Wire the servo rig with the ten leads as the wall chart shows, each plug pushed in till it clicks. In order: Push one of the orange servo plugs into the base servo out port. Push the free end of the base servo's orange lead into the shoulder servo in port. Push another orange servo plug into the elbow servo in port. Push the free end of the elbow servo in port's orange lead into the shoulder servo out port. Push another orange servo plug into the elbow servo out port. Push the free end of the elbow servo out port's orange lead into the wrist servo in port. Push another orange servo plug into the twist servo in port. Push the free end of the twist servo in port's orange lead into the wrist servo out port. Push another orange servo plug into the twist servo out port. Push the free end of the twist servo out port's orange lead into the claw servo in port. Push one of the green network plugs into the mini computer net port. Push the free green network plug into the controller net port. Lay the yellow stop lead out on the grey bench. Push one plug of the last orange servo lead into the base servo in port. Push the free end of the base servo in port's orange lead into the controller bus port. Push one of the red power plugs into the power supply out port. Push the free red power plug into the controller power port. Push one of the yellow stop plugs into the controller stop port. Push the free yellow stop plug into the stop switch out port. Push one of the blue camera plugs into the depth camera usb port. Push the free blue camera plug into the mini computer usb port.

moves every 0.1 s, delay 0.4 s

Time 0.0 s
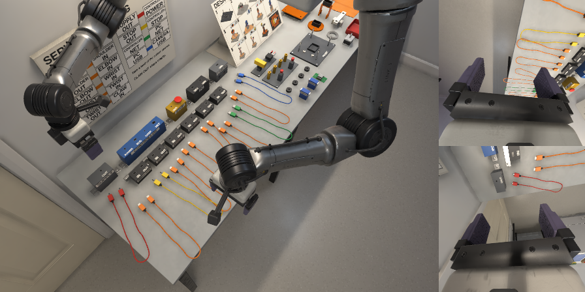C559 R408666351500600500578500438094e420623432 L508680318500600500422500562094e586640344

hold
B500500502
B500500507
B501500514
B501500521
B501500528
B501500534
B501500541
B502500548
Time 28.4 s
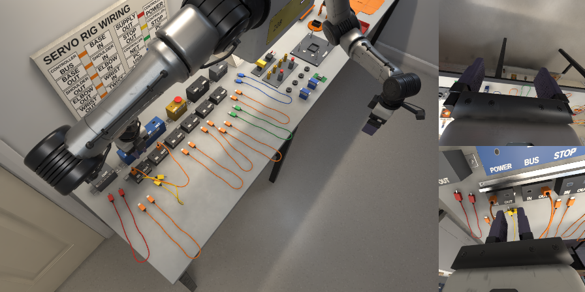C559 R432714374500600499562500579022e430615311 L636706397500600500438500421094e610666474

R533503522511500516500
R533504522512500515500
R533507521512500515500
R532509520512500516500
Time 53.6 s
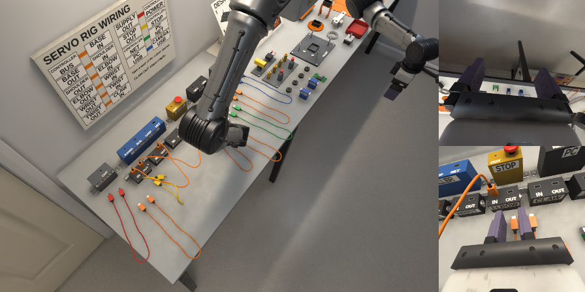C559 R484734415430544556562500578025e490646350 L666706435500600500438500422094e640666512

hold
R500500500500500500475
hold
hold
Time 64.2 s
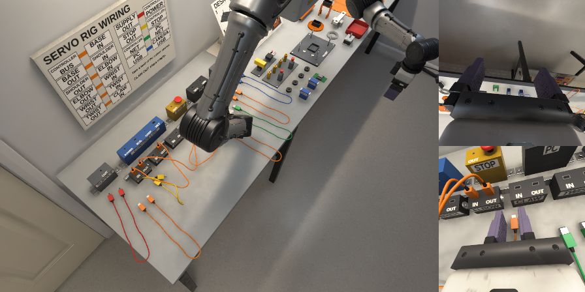C559 R490737423434551555564500577025e491651355 L666706435500600500438500422094e640666512

R500500500500500500475
hold
hold
hold
hold
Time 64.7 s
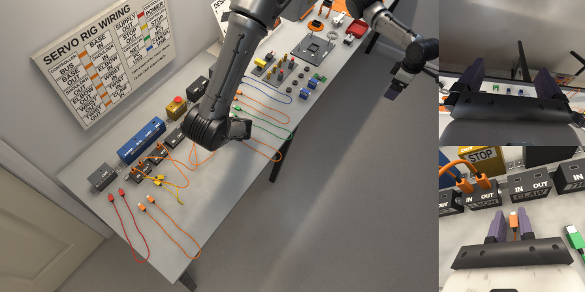C559 R490739423434551555564500577025e492652355 L666706435500600500438500422094e640666512

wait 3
R500496501498500499500
R499490501496500496500
R498479501493499492500
R497470501491499488500
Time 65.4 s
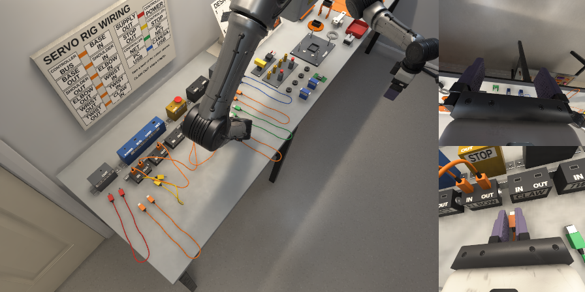C559 R490739423434551555564500577015e492652355 L666706435500600500438500422094e640666512

R497463501489500486500
R497460502489500485500
R497459501489500485500
R494461499489500485500
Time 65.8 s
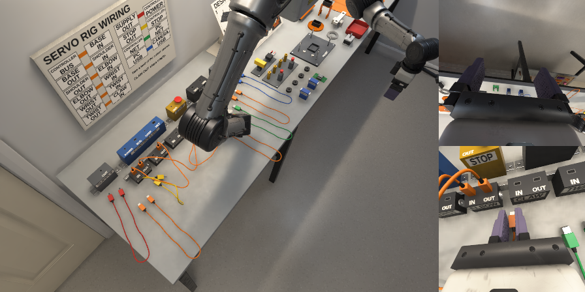C559 R490735423437558551563501577015e489648353 L666706435500600500438500422094e640666512

R485468492488500486500
R474476486488500486500
R467485481488500485500
R464491479489499485500
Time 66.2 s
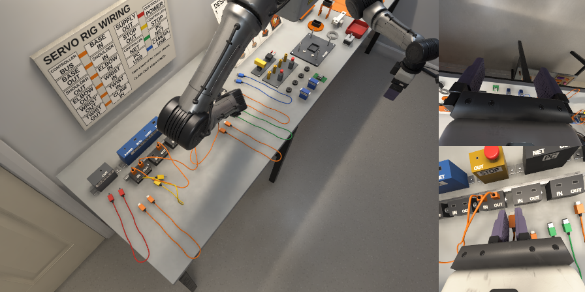C559 R489719424451577540563500578015e478635348 L666706435500600500438500422094e640666512

R463497478489499485500
R463501478488499485500
R463505478488499485500
R464509478488499485500e494493503
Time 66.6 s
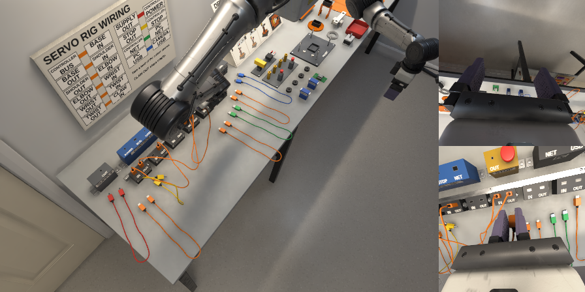C559 R477707418471593524563500577015e466615344 L666706435500600500438500422094e640666512

R466515478488500485500
R470521480489500485500
R478528486489500486500
R488532492489500486500
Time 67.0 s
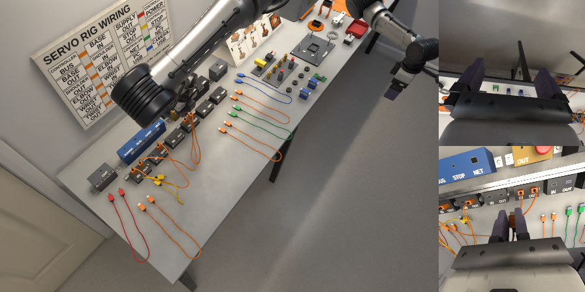C559 R464708410488599509562500578015e463608345 L666706435500600500438500422094e640666512

R497527497490500487500
R500517500492500490500
R500508500495500495500
hold
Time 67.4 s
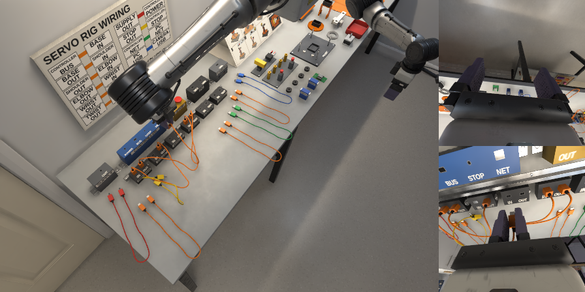C559 R451716402509599493562500578015e460612350 L666706435500600500438500422094e640666512

hold
hold
hold
hold
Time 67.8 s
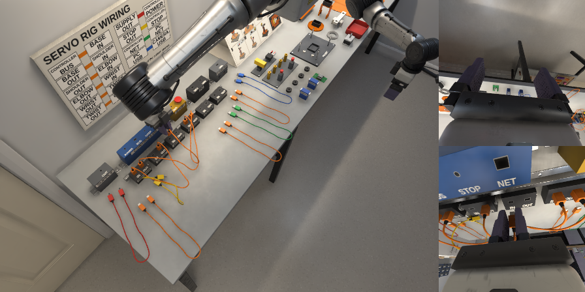C559 R450724401524595482562500578015e458620358 L666706435500600500438500422094e640666512

hold
R499506500496500495500
R497512501492500490500
R497515503491500488500
R498515502491500489500
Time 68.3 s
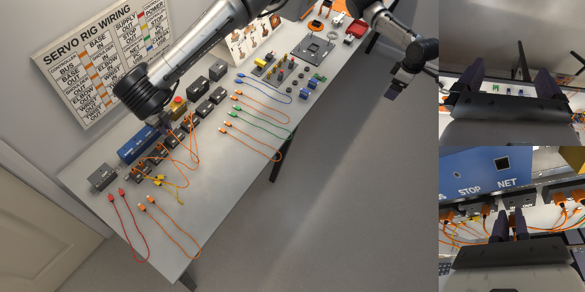C559 R450724401523595481562500578015e458620358 L666706435500600500438500422094e640666512

R499511500494500493500
R500507501
R500505500
R500506500
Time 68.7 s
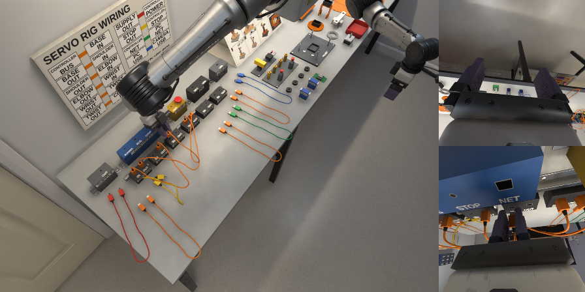C559 R449729402536589472562500579015e456626365 L666706435500600500438500422094e640666512

R500506500
R500508500
R500509500
R500508500
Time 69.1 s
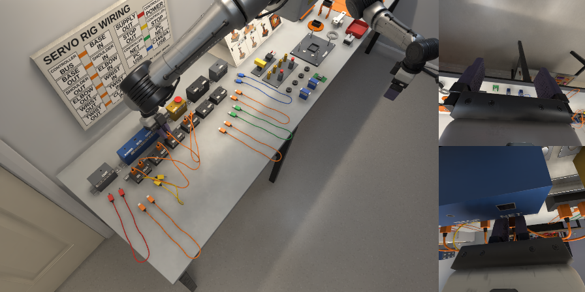C559 R449732402540586469562500579015e456630370 L666706435500600500438500422094e640666512

R500507500
hold
hold
R500504500501500502515
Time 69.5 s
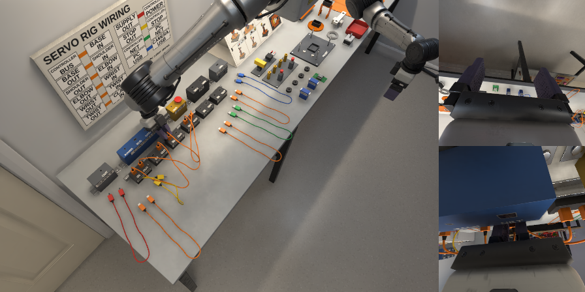C559 R449734402541586468562500579015e456631372 L666706435500600500438500422094e640666512

R500501500501500502507
hold
hold
hold
hold
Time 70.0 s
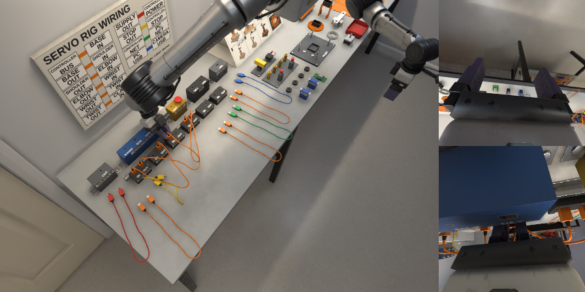C559 R449734402541585468561500579015e456631372 L666706435500600500438500422094e640666512

R500499500
hold
hold
hold
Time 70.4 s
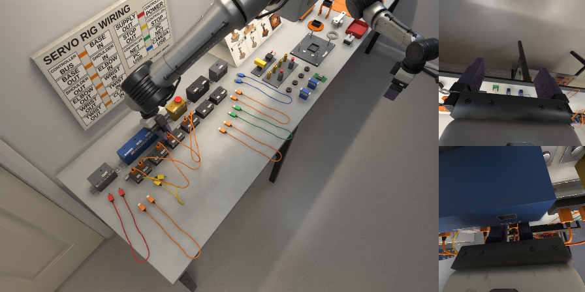C559 R449734402540586469562500579022e456631371 L666706435500600500438500422094e640666512

R500495500502500502500
R500489500503500505500
R499478499506500509500
R500470500509499513500
R508466503511499515500
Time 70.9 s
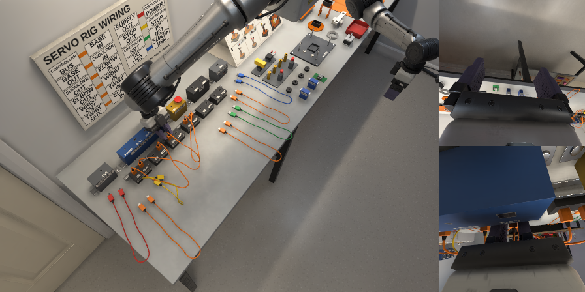C559 R449734402540586469562500579022e456631371 L666706435500600500438500422094e640666512

R518469507511499515500
R528476512511499515500e511480473
R534484514511499515522
R538491514511499515500
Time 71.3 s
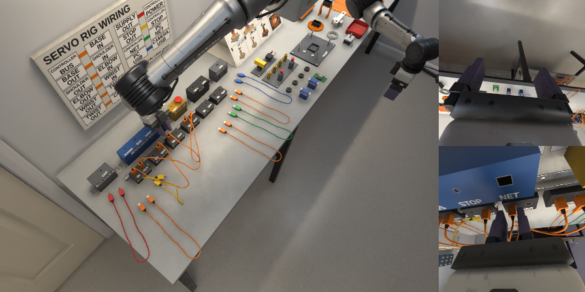C559 R449723402526594478561502579022e457619358 L666706435500600500438500422094e640666512

R538494515512499515500
R538496515512499515500
R538498514511499515500
R538500514511499516500
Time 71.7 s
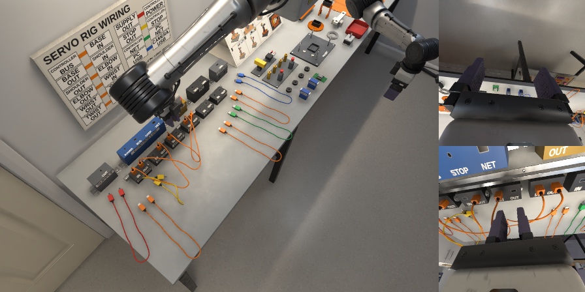C559 R459715406507599492560502580022e460613350 L666706435500600500438500422094e640665512

R538501515511499516500
R538503515511499516500
R538505514511500516500e527536501
R538507514512500516500
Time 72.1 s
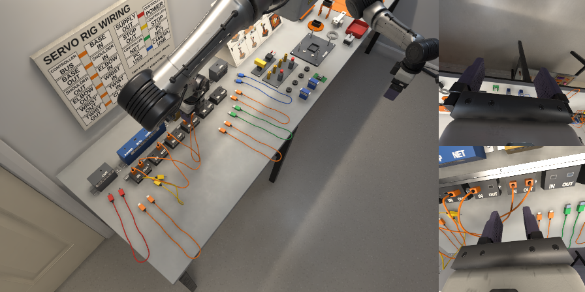C559 R475713412486599508559502581044e464616347 L666706435500600500438500422094e640666512

R537509513511499516500
R533512512511499516500
R528514510511499515500
R518512505510500513500
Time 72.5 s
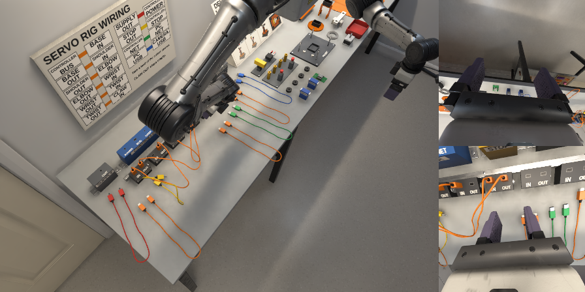C559 R493714418461589525557502582044e476633347 L666706435500600500438500422094e640666512

R509509502507500510500
R503505500504500506500
R501502500
hold
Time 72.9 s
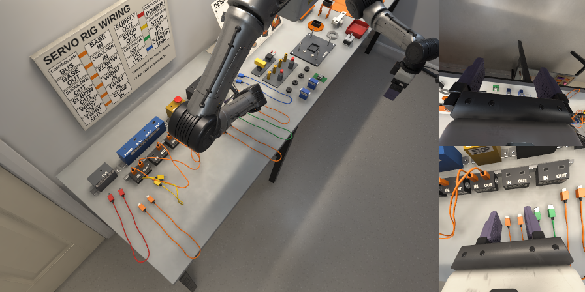C559 R505719422445575536556501583044e487644349 L666706435500600500438500422094e640666512

hold
hold
R500508500504500506481
R501516499507500511500
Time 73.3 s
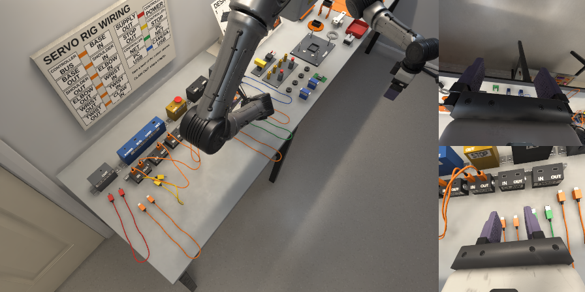C559 R508721423438567541555500583044e491647351 L666706435500600500438500422094e640666512

R503524499509500514500
R502529499509500513500
R501530499506500508500
R500526499
R500519500
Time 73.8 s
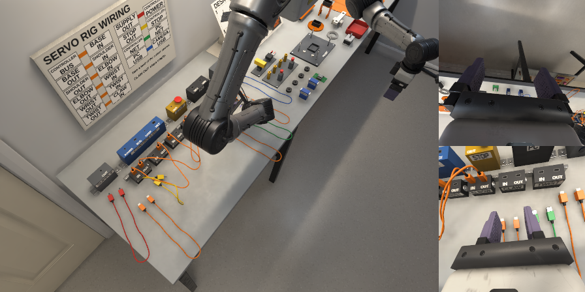C559 R508724423433560544556500583041e494650352 L666706435500600500438500422094e640666512

R500513500
hold
R500502500
hold
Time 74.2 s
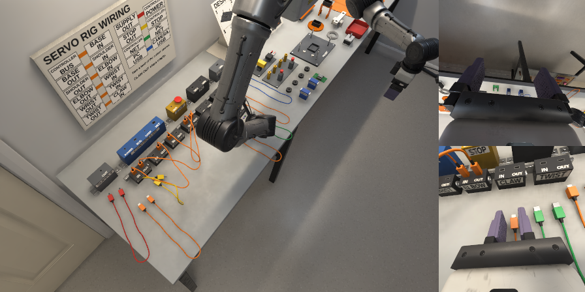C559 R508736422427547549556500583025e501657358 L666706435500600500438500422094e640666512

R500500500500500500475
hold
hold
hold
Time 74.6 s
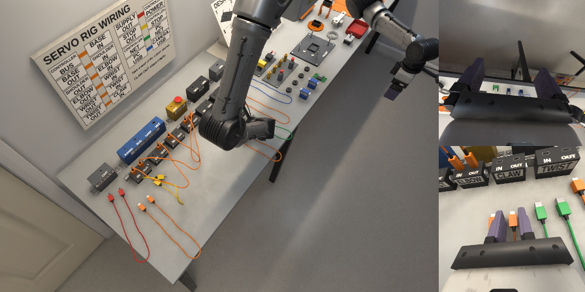C559 R508739422427547549555500583025e502659360 L666706435500600500438500422094e640666512

hold
hold
hold
hold
R500496500498500498500
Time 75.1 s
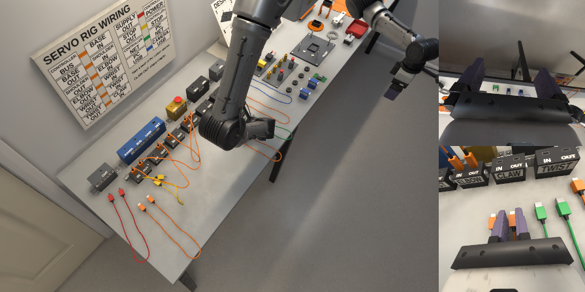C559 R508739422427547549555500583016e502659360 L666706435500600500438500422094e640666512

R499491500496500496500
R498481501494500492500
R497473501491500488500
R497467502490501485500e478476481
R497465502490501485500
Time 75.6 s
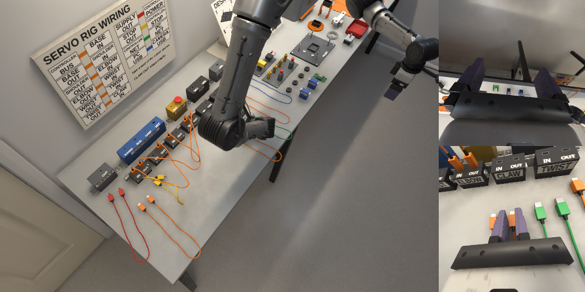C559 R508738422428549548556500583015e501658359 L666706435500600500438500422094e640666512

R499464502490501485500
R498464503489501485500
R495466509489501485500
R492470516490501485500
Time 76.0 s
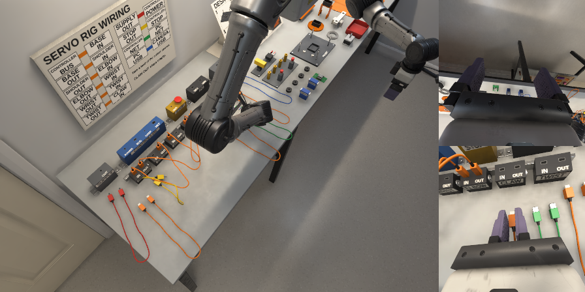C559 R507727423438567541556501583015e494651353 L666706435500600500438500422094e640666512

R489479525490501485500
R486487531489501485500
R486494536489501485500
R485499537489501485500e483512535
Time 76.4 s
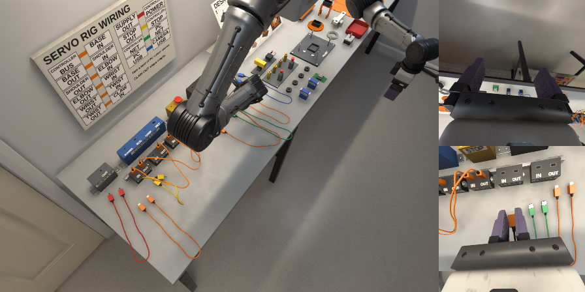C559 R506712425455584530558502582015e484642350 L666706435500600500438500422094e640666512

R486505536489501484500e485513537
R486510535489501484500e486512539
R487516533489501485500e489512539
R489523529490501485500
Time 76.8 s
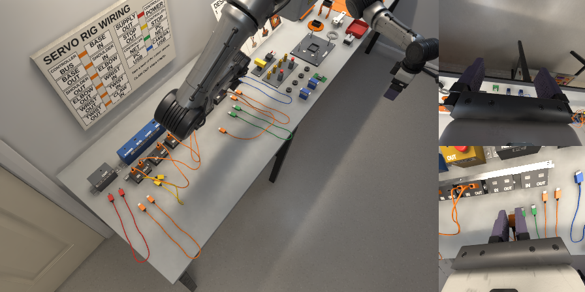C559 R500707440477596514559502580015e474644363 L666706435500600500438500422094e640666512

R493529519490500484500
R497531509490500485500
R499525502491500487500
R501516500493501490500
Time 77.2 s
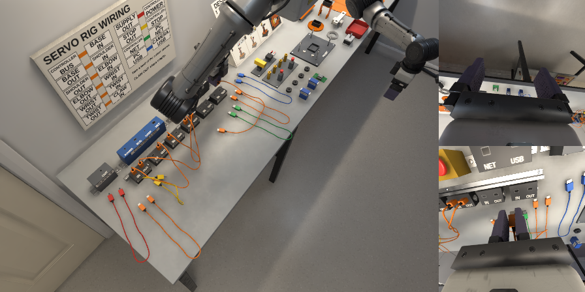C559 R495712453497600500561502579015e470648375 L666706435500600500438500422094e640666512

R500507499
R500502499499500498500
hold
R500500500
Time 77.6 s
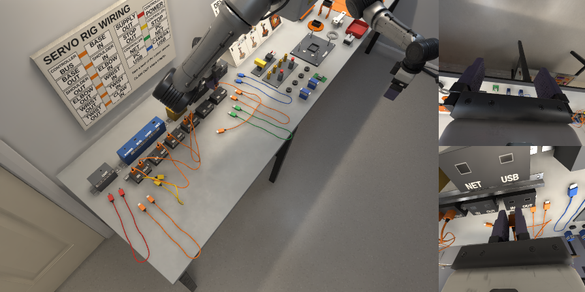C559 R494724457517598487561500579015e469652387 L666706435500600500438500422094e640666512

hold
hold
hold
R499505501495500495500e503504508
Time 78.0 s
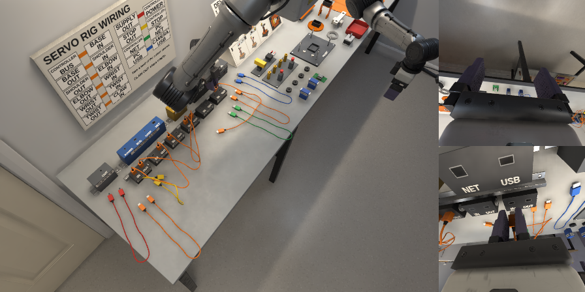C559 R494725456520597485562500579015e469652388 L666706435500600500438500422094e640666512

R498510502491500490500
R498513503490500487500
R498511502491500488500
R499509500494500492500
R500507500
R500506500
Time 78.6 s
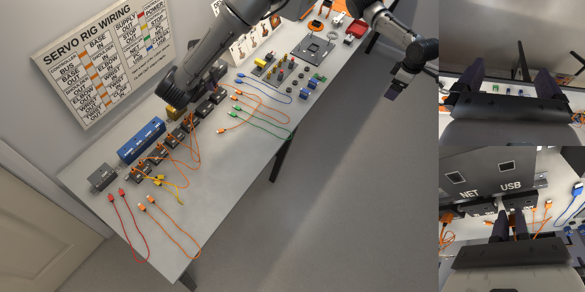C559 R493727457529593477562501579015e470654394 L666706435500600500438500422094e640666512

R500505500
R500506500
R500507500
R500509500
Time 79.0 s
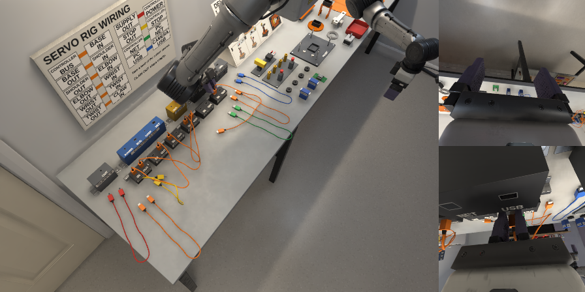C559 R493731457537588470562500579015e471655397 L666706435500600500438500422094e640666512

R500509500
hold
hold
R500503500501500501514
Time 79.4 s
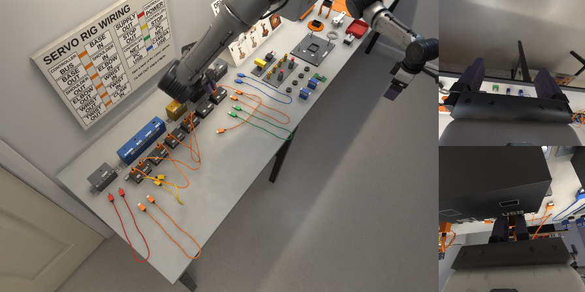C559 R493732457538587470562500579015e471655398 L666706435500600500438500422094e640665512

R500501500501500501507
hold
hold
hold
hold
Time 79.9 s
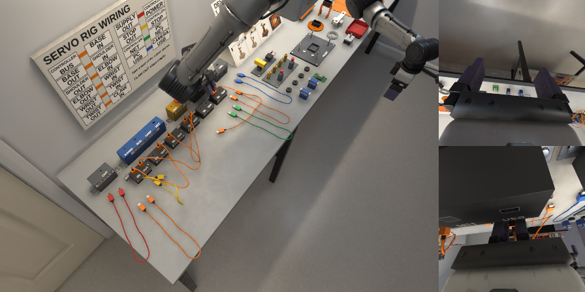C559 R493733457538587470562500579015e471656399 L666706435500600500438500422094e640666512

hold
hold
R500496500500499502500
R500492500501497505500
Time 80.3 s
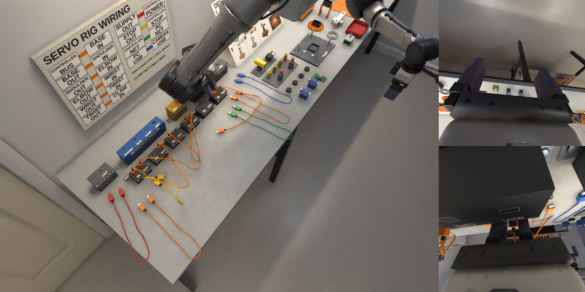C559 R493733457538588470562500579022e471656398 L666706435500600500438500422094e640666512

R499484499502494510500e498497486
R498478498502491515500e498496482
R499473498502490517500
R499472496503489517500
R500474490503489517500
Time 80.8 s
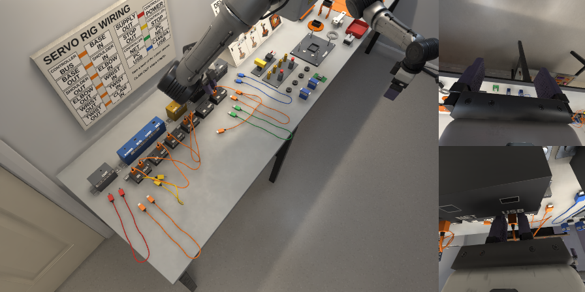C559 R493731457534590472559502580022e471655397 L666706435500600500438500422094e640666512

R502477483503490517522
R504482477502490517500
R504486474502490517500e508497473
R504490472503489517500
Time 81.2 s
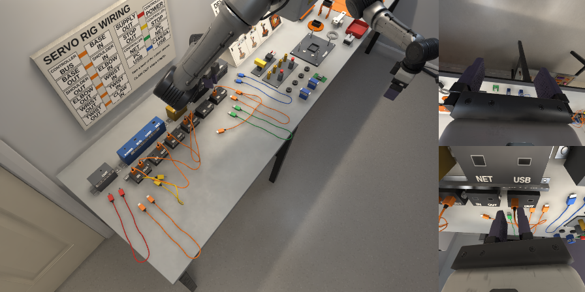C559 R492720456515597480545511589022e469653389 L666706435500600500438500422094e640666512

R505492471503489517500
R505495471502490517500
R505497471502490518500
R506498471503490518500
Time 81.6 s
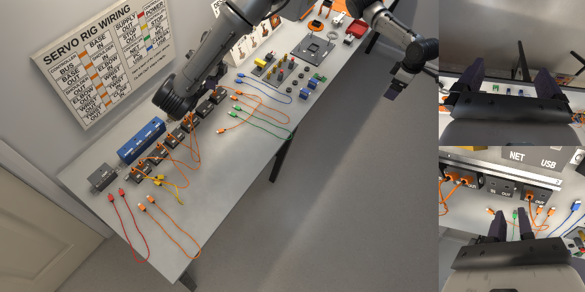C559 R493712445490598485525517595034e471650376 L666706435500600500438500422094e640666512

R506500470503490517500
R506501471502490517500
R506503472502489517500
R507506473503489517500
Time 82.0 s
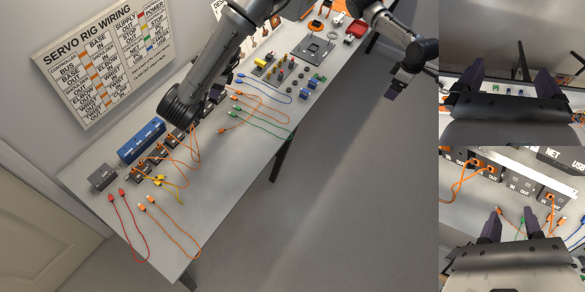C559 R495710434471595486508517598044e474649369 L666706435500600500438500422094e640666512

R506509473503490518500
R506511477502490518500
R505513482502490517500
R504511490502491514500e519511500
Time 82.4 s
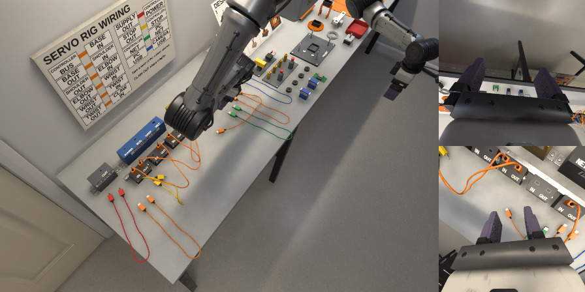C559 R498711421448584484487511599044e482649361 L666706435500600500438500422094e640666512

R503508495502493511500
R501504498501496506500
hold
R499500500
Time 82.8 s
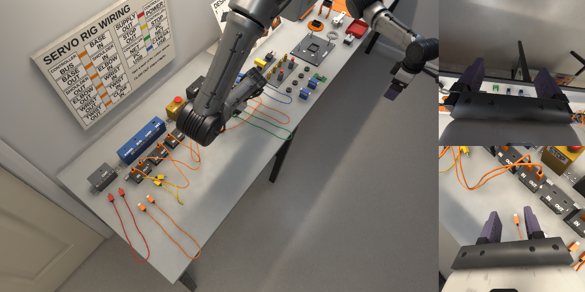C559 R500716413434572479473504596044e488652360 L666706435500600500438500422094e640666512

R500500500500500500500
hold
hold
hold
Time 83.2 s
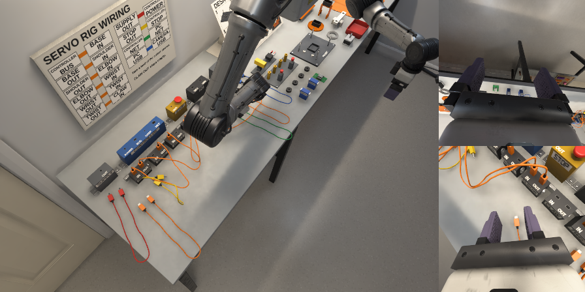C559 R500717412429567476468500595044e492655360 L666706435500600500438500422094e640666512

R500509500498500506481
R501519501496500513500
R503530503495500516500e526522520
R503536503495500515500e538522516
R502537500496500509500e537517511
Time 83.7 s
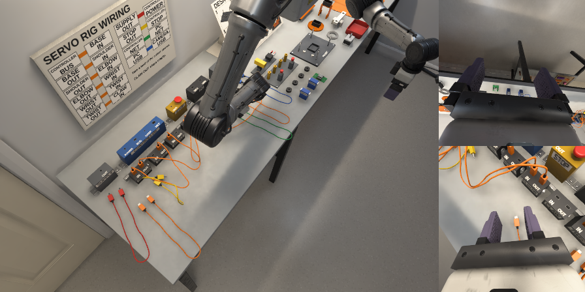C559 R500718412428564476468500595044e493656361 L666706435500600500438500422094e640666512

R501532499e523511509
R500522499
R499513500
R500506500
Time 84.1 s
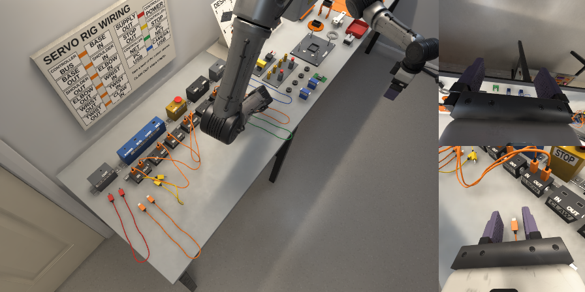C559 R501731413417548472468500595033e502663367 L666706435500600500438500422094e640666512

hold
hold
R500500500500500500475
hold
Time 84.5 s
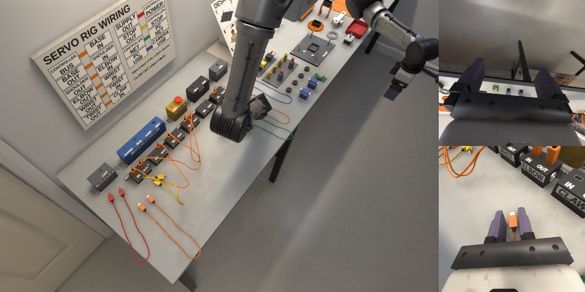C559 R501739413416547472468500595025e509666370 L666706435500600500438500422094e640666512

hold
hold
hold
hold
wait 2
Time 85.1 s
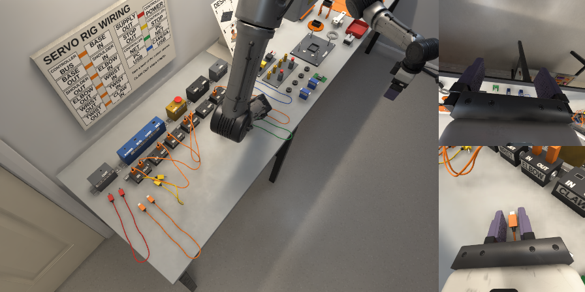C559 R501739413416547472468500595021e509666370 L666706435500600500438500422094e640666512

R499496500500501498500
R499490501500503495500
R498481501499506490500
R497473501497509486500
R497467501497511483500
